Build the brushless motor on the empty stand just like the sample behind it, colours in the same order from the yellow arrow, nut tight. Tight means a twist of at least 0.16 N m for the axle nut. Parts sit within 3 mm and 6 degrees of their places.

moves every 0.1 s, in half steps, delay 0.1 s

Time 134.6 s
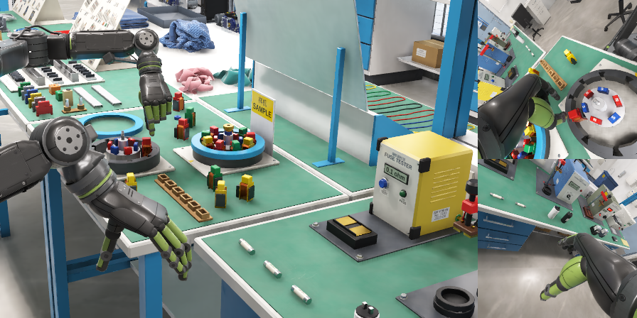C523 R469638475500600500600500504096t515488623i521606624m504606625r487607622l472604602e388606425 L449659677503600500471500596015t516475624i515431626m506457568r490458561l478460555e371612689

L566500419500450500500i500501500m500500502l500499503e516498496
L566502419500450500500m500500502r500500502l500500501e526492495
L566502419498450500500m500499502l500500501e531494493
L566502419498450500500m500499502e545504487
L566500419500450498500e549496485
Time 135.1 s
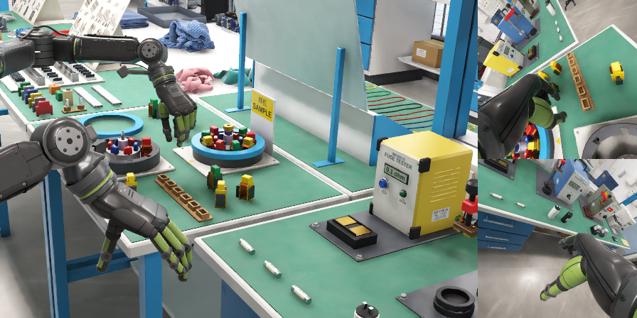C523 R469638475500600500600500504096t515488623i521606624m504606625r487607622l472604602e388606425 L466659656500600501432500573015t515474625i515432625m506457573r490460566l478461559e378611688

L566504417500448498500e562498478
L566502419500448498500e571496471
L566502419500450500500
L565504423500450500500
L561506428500452498500
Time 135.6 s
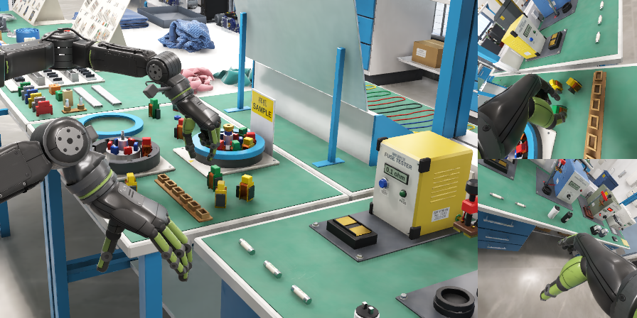C523 R469638475500600500600500504096t515488623i521606624m504606625r487607622l472604602e388606425 L484660634500600500406500534015t515474624i515432625m506456574r490460566l478461560e395611680

L545518445500464498500
L529524465500476498500
L513518485500488500500
L502504498500496500500
hold
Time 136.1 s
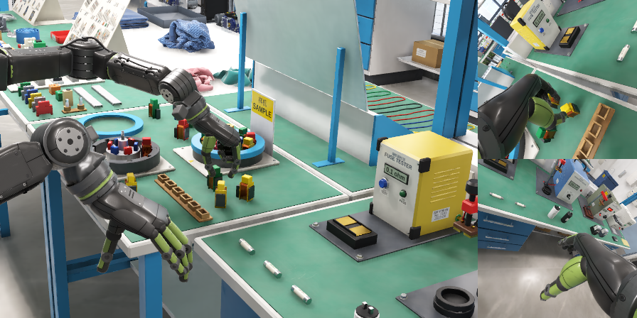C523 R469638475500600500600500504096t515488623i521606624m504606625r487607622l472604602e387606425 L495664620500600499400500506015t515474624i515432625m506456574r490460566l478461560e409613670

hold
L498498500
hold
L498500502
hold
hold
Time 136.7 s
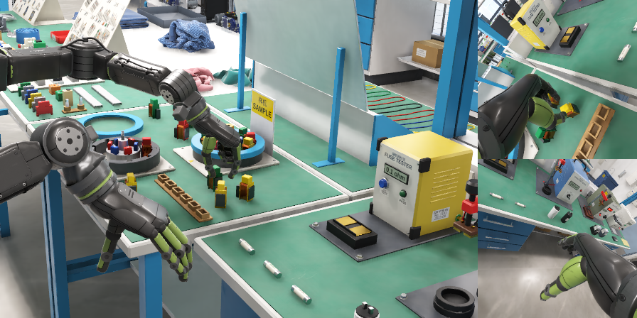C523 R469638475500600500600500504096t515488623i521606624m504606625r487607622l472604602e387606425 L495665621500600500400500506015t515474624i515432625m506456574r490460566l478461560e409613670

hold
L496508502t500502500i500498500
L496520504502498500500
L496526504
L496524500
L498516500
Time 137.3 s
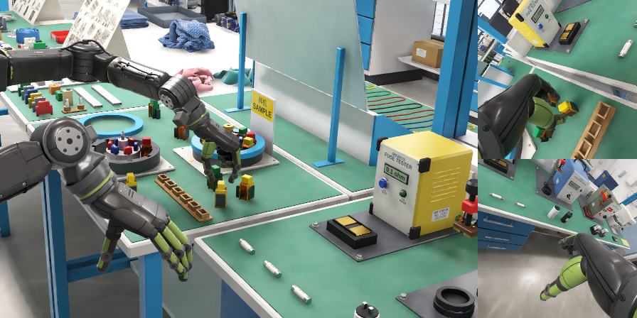C523 R469638475500600500600500504096t515488623i521606624m504606625r487607622l472604602e387606425 L495668621500600500400500505017t515476625i515431625m506456574r490460566l478461560e409615670

hold
hold
hold
Lt501494500i500505500
hold
Lt500494500i500505500
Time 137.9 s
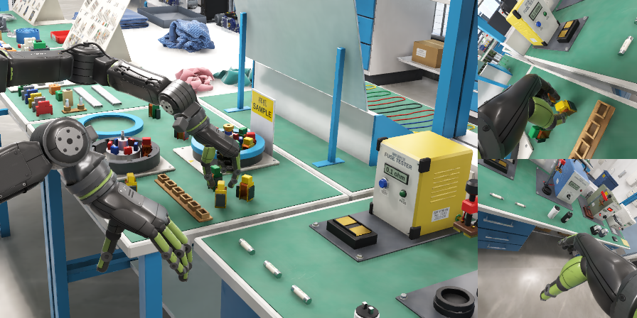C523 R469638475500600500600500504096t515488623i521606624m504606625r487607622l472604602e387606425 L495671621500600500400500505014t515474625i515433626m506456574r490460566l478461560e409616670

Lt500495500i500505500
Lt499496500i500505500
Lt500495500i500506500
Lt500500499i501506500
Lt500498499i500502499
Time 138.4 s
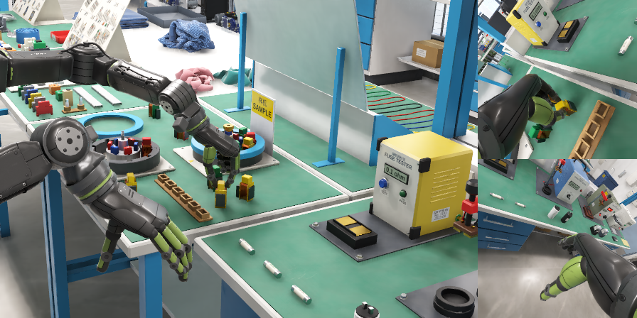C523 R469638475500600500600500504096t515488623i521606624m504606625r487607622l472604602e387606425 L495670621500600500400500505005t515468625i515439626m506456574r490460566l478461560e409616670

Lt500493498i501506498m500500499r500500499l501500499
Lt501488497i501509497m500500497r500500497l501500497
Lt501486496i502511496
Lt501488496m500500497r500500497
Li502512496m500500497r500500497l501499497
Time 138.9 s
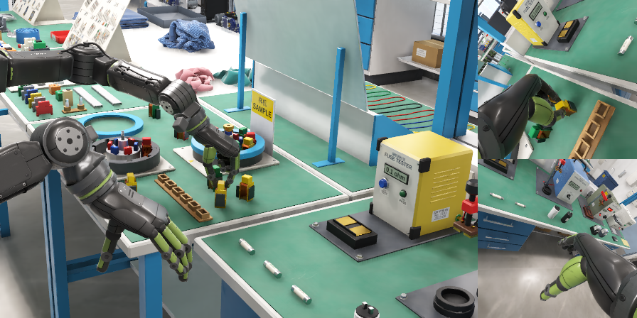C523 R469638475500600500600500504096t515488623i521606624m504606625r487607622l472604602e387606425 L495671621500600500400500505003t515467624i516441625m507456572r490460563l479461557e409616670

Lm500500497
Lt501488497m500500497r500500497
Lm500500497r500499497l500500498
hold
L494486505500504500500i502511496m500500497r500499497l500500498e495486507
L491464509500508500500
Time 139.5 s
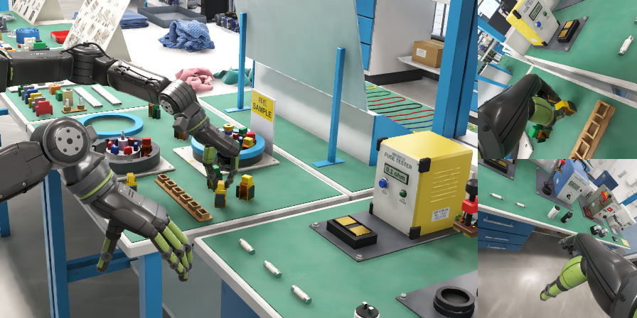C523 R469638475500600500600500504096t515488623i521606624m504606625r487607622l472604602e387606425 L495671621500600500400500505004t515467624i516441625m507456567r490459559l479460553e409616670

L480448518498520500500m500500497r500499498l500499499
L463446534498540500500
L451452549500554500500
L443462554500560500500m500499498r500499499l500499499
L443474554498562500500
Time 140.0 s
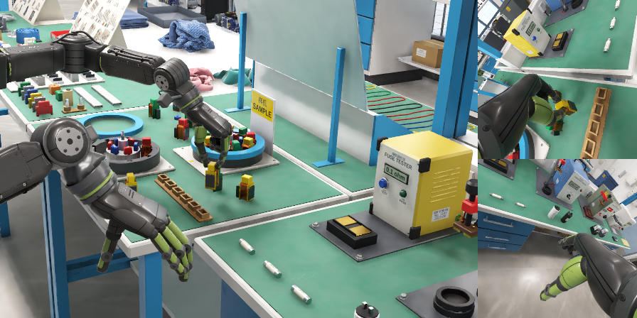C523 R469638475500600500600500504096t515488623i521606624m504606625r487607622l472604602e387606425 L488660628500600501405500531003t515467624i516441625m507456564r490458557l478459552e400611677

L445482554498562500500
L443486554500564500500
L443488552500564500500
L443488554498564500500
L443488554498562502500e486496505
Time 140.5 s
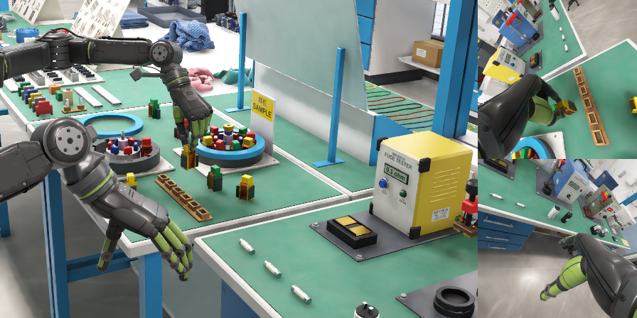C523 R469638475500600500600500504096t515488623i521606624m504606625r487607622l472604602e388606425 L473655642501600500438500578004t515467624i516441625m507455562r490457556l478459551e388612684

L443488552500564502500
L443486552500564502500
L441488552500564502500
L443488554500562502500
L443488554500562502500
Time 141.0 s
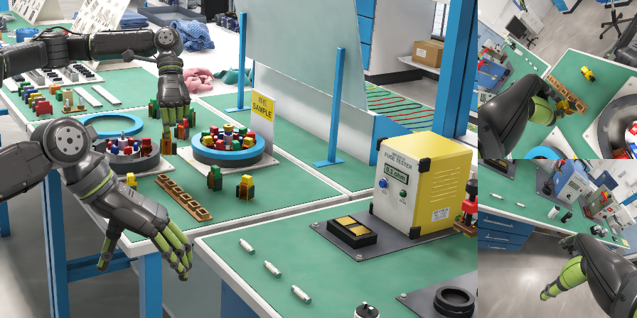C523 R469638475500600500600500504096t515488623i521606624m504606625r487607622l472604602e388606425 L459653657501600500491501600004t515467624i516441625m507455562r490457556l478459551e386611685

L443488552500564502500
L446496548500560502500
L452506543500552502500e502492500
L463522532502538502500
L480536518502520502500
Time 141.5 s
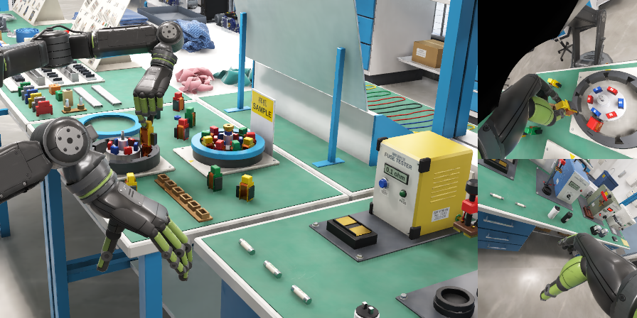C523 R469638475500600500600500504096t515488623i521606624m504606625r487607622l472604602e388606425 L446652671501600498544501590004t515467624i516441625m507455562r490457556l478459551e387610684

L491534507500508502500
L496516500
Lt502488496
hold
hold
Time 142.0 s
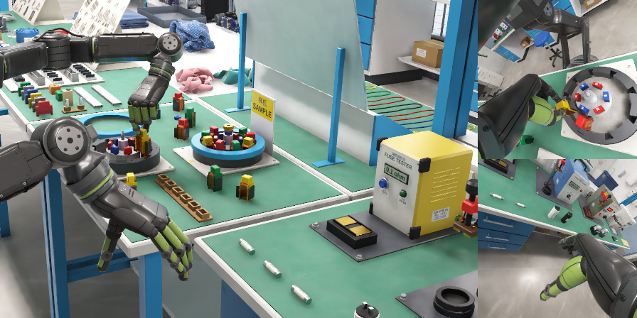C523 R469638475500600500600500504096t515488623i521606624m504606625r487607622l472604602e388606425 L443658673500600499552501585004t515467624i516441625m507455562r490457556l478459551e387612684

hold
L498500498500498498500
L498504496500494498500
L496512498
L496518498
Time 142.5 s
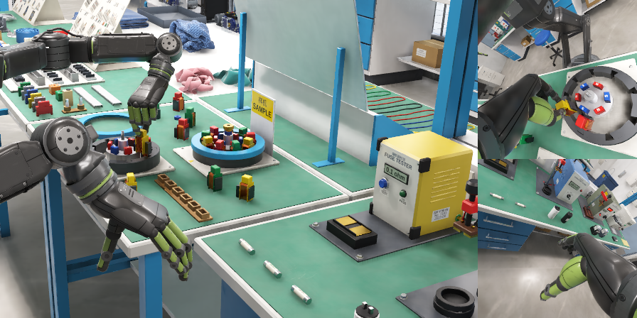C523 R469638475500600500600500504096t515488623i521606624m504606625r487607622l472604602e388606425 L443659672501600499550501586004t515467624i516441625m507455562r490457556l478459551e386612685

L498524500
L500528500500500498500
L498528500
L498524500
L498512500
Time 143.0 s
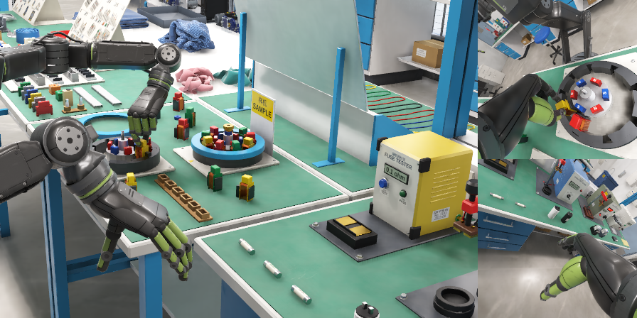C523 R469638475500600500600500504096t515488623i521606624m504606625r487607622l472604602e388606425 L443666672501600498550501587004t515467624i516441625m507455562r490457556l478459551e385615685

L498502498
hold
hold
Lt502491498i501509498
L498496500t500497499i500503499
L498490500t500501500i500499500
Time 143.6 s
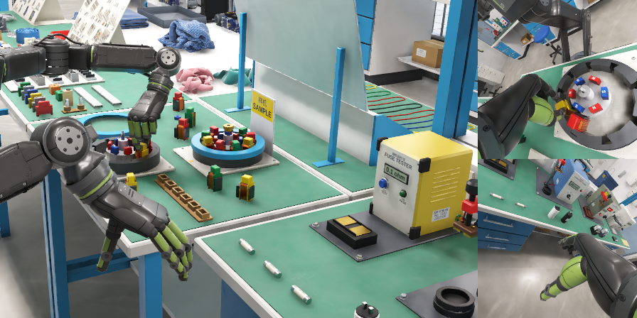C523 R469638475500600500600500504096t515488623i521606624m504606625r487607622l472604602e388606425 L443668672501600498550501587004t515467624i516441625m507455562r490457556l478459551e385616685

L500482500t500503500i500497500
L499466494500502500500t500505500i500495500
L499454486500506500500t500506500i499493500m500501505r500500503l500500503
L499460466500518500500t500504500i499495500m500501504r500501504l500501503
L498474444500530502500m500501508r500502507l501502506
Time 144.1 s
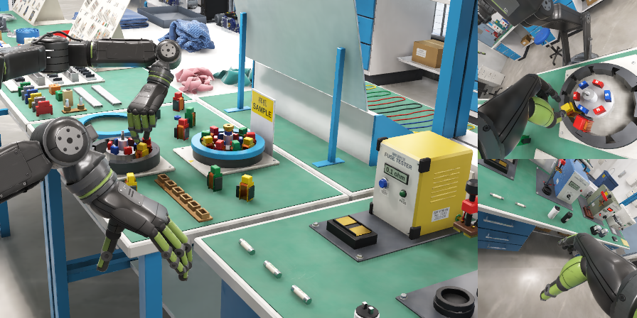C523 R469638475500600500600500504096t515488623i521606624m504606625r487607622l472604602e388606425 L443662671501600498551501586012t515472624i516435626m507455563r490457556l478459551e385614685

L497490432500534502500m500500503r500501504l500501503e523492492
L499498428500536500500m500502505r499499504
L499502428500538500500m499501504r500500502l500500502e527490487
L497504428500538500500r500500502e533490485
L497504428500538500500e534488483
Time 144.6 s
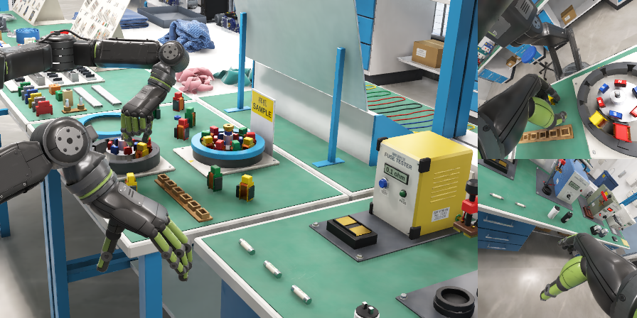C523 R469638475500600500600500504096t515488623i521606624m504606625r487607622l472604602e388606425 L443659654500600499576500565014t515474624i515432626m507458571r490458564l478460556e392612682

L497506428500538500500m500499502r500501501l501500502e544482478
L499504430500538500500r500501501e544474476
L499506432500536500500
L498516442500530500500r500500501
L498526456500522500500
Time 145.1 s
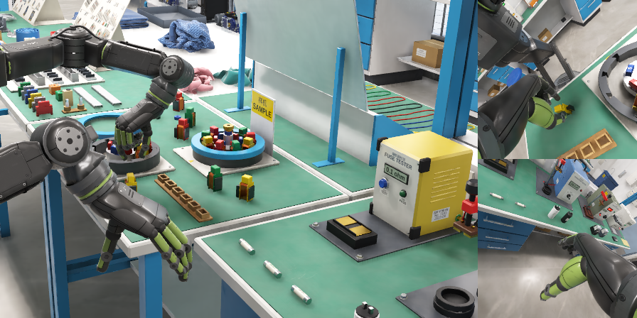C523 R469638475500600500600500504096t515488623i521606624m504606625r487607622l472604602e388606425 L442661635500600500594500535014t515474624i515432626m506457574r490460565l479460559e402608676

L496520478500512500500
L497506494
hold
hold
hold
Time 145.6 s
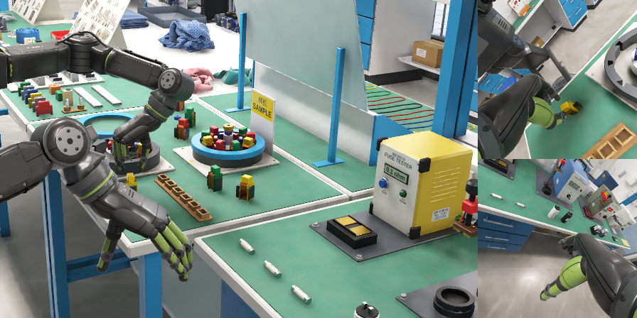C523 R469638475500600500600500504096t515488623i521606624m504606625r487607622l472604602e388606425 L442665629500600500597500525014t515474624i515432626m506457574r490459566l479460559e406610673

hold
L496510502500498500500t500502500i500498500
L494520503
L494526503t500502500
L496524500
L498514500
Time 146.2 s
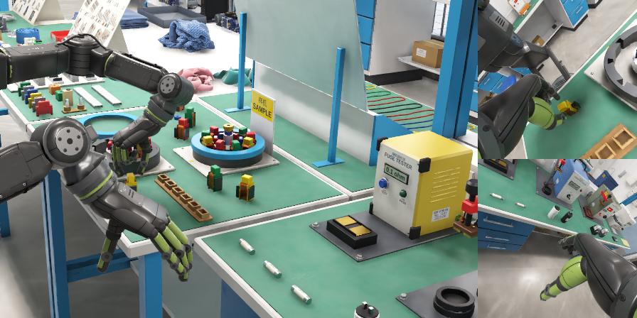C523 R469638475500600500600500504096t515488623i521606624m504606625r487607622l472604602e388606425 L441668629500600500597500526017t515476624i515431626m506457574r490459566l479460559e406612673

hold
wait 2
Lt500494500i500506500
hold
Li500507500
Lt500495500i500507500
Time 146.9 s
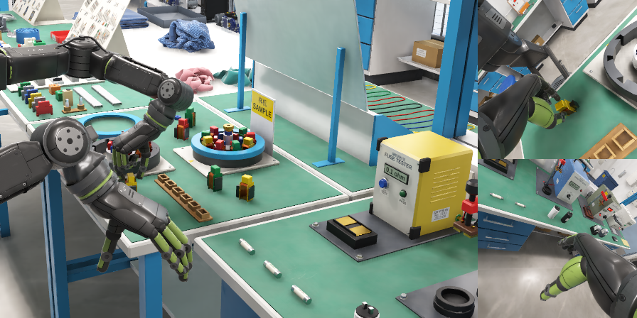C523 R469638475500600500600500504096t515488623i521606624m504606625r487607622l472604602e388606425 L441670629500600500597500526012t515472624i515434626m506457574r490459566l479460559e406612673

Lt500496500i501507500
Lt500496500i501507500
Lt500499500i500504499
Lt501495499i501507498m500500499r500500499
Lt501491497i502511496m500500497r500500497l500500498
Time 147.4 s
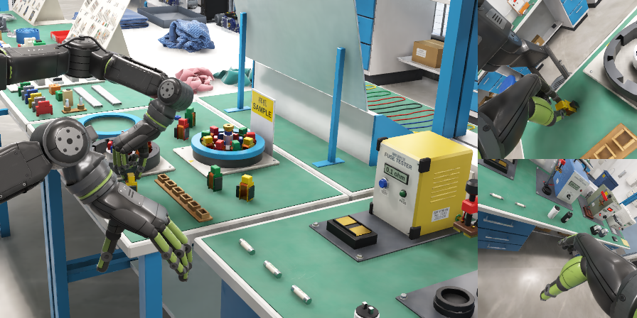C523 R469638475500600500600500504096t515488623i521606624m504606625r487607622l472604602e388606425 L441670629500600500597500526005t515469625i516441627m506457574r490459566l479460559e406612673

Lt501487496i502513496
Lm500500497r500500497l501500497
Lt501487496i502513495m500500497r500500497
Lm500500497l501500498
Lm500500497r500500497l500500498
hold
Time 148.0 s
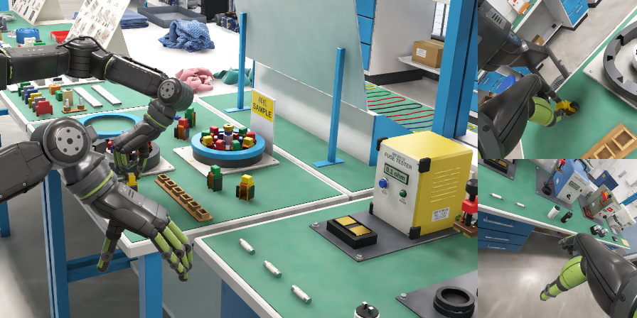C523 R469638475500600500600500504096t515488623i521606624m504606625r487607622l472604602e388606425 L441671629500600500597500526004t515468624i516442626m506456569r490460561l479460556e406612673

L496486504500496500500i502513496m500500497r500500497l500500498
L493466509500492500500
L486454519500478500500m500500497r500499497l500499498e470478523
L477454534500460500500e451474535
L471460547500446500500m500500497l500499498
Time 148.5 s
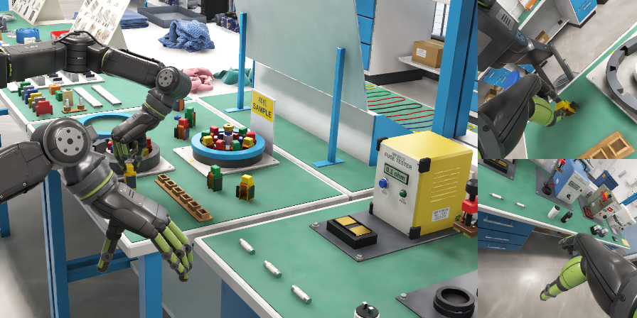C523 R469638475500600500600500504096t515488623i521606624m504606625r487607622l472604602e387606425 L440664632500600500593500537004t515468624i516442626m506456565r491459558l479460553e403610675

L467468552498440500500
L467472554498438500500m500499498r499499499l500499499
L467474552500440500500
L469474549500442500500
L469476549500440500500
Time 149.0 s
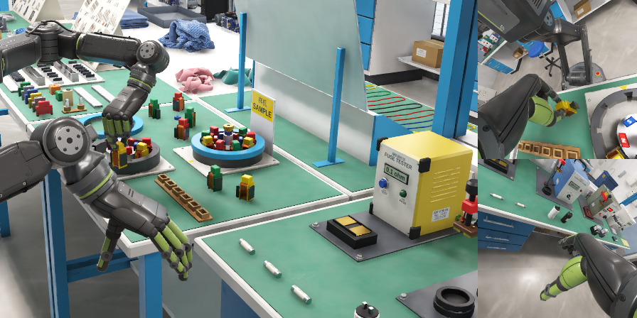C523 R469638475500600500600500504096t515488623i521606624m504606625r487607622l472604602e388606425 L432656645500600500559501580004t515468624i516442626m506455563r490458556l478458551e382607686

L469478551500440500500
L467480552500440500500
L467484550500442500500
L469486549500442500500
L469486551500440500500
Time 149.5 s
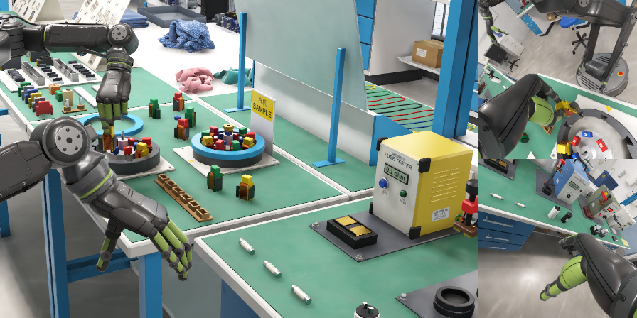C523 R469638475500600500600500504096t515488623i521606624m504606625r487607622l472604602e388606425 L424652659500600500508501600004t515468624i516442626m506455563r490458556l478458551e358607690

L469488551500440500500
L471498547500444500500
L474514541500450500500
L481528530500462500500
L489540515500480500500
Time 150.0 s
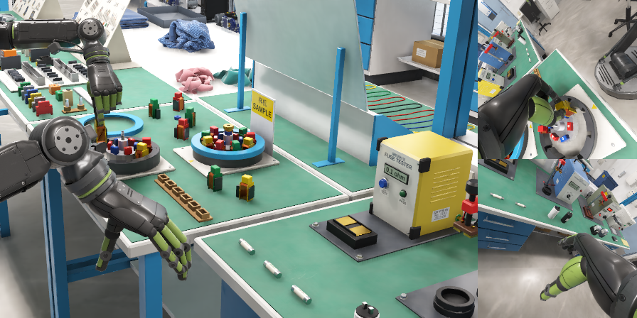C523 R469638475500600500600500504096t515488623i521606624m504606625r487607622l472604602e388606425 L416653671500600499457501590004t515468624i516442626m506455563r490458556l478458551e337606688

L498536504500494500500
hold
hold
L500498500502500500500
hold
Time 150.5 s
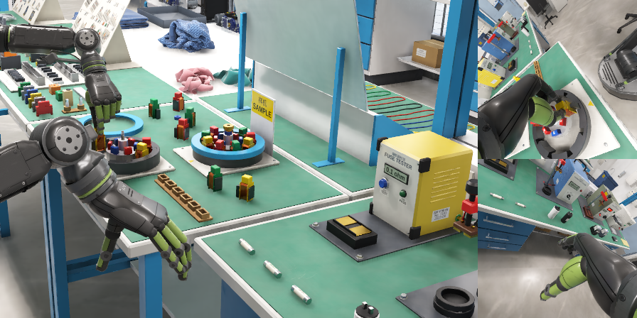C523 R469638475500600500600500504096t515488623i521606624m504606625r487607622l472604602e388606425 L416659673500600499453501588004t515468624i516442626m506455563r490458556l478458551e334606687

hold
L502496498498496500500
L506496497498494502500
L506500497
L502504498
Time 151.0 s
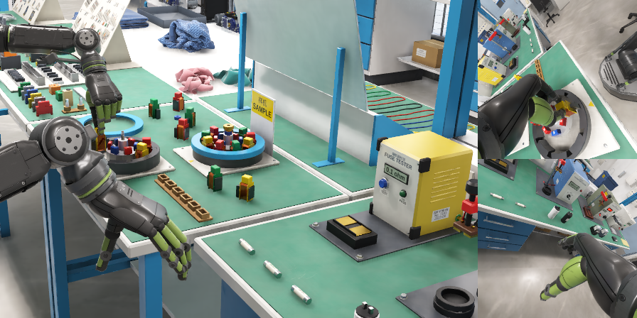C523 R469638475500600500600500504096t515488623i521606624m504606625r487607622l472604602e388606425 L417658672499600499450501587004t515468624i516442626m506455563r490458556l478458551e334606687

L500512498
L500518500
L500524500
L500528500
L500528500
